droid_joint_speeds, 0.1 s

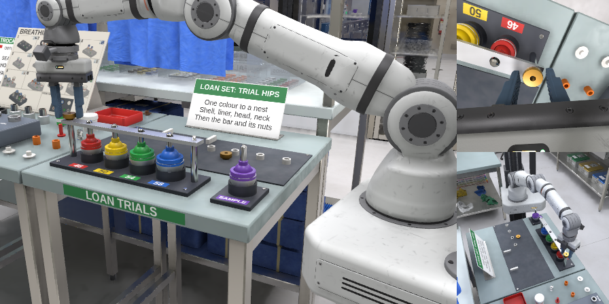R joints -14 62 35 0 83 -111, 781 178 113, 0 0 -100, 82 57 0, 37. Torso joints 421. Camera -105 752 359, 57 -76 -32, -80 -60 2

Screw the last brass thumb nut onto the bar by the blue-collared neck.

[0.05, -0.40, 0.63, 0.00, -0.22, -0.05, 0.62, 0.001]
